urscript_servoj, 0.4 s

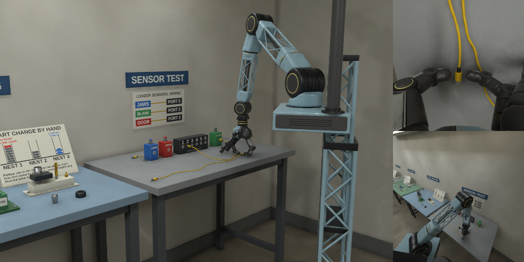R joints 52 50 6 124 -36 8 10, 407 -369 854, 0 0 -100, 92 -38 0, 26, tips 0 -26 158, 30 124 157, 0 24 160, -30 124 157. Torso joints 655. Base. Camera 3 1891 1397, 28 -94 -17, -96 -29 0
servoj([0.9078, 0.8745, 0.1026, 2.1565, -0.6220, 0.1338, 0.1684])
rq_move(212)
set_thumb([0.000, -0.026, 0.158])
set_index([0.030, 0.124, 0.157])
set_middle([0.000, 0.024, 0.160])
set_ring([-0.030, 0.124, 0.157])
set_torso([0.655])
set_base([0.000, 0.000, 0.0000])

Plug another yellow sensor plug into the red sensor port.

servoj([0.9055, 0.8755, 0.1020, 2.1552, -0.6213, 0.1325, 0.1696])
rq_move(228)
set_thumb([0.000, -0.021, 0.158])
set_middle([0.000, 0.019, 0.160])
set_base([0.000, 0.000, 0.0001])
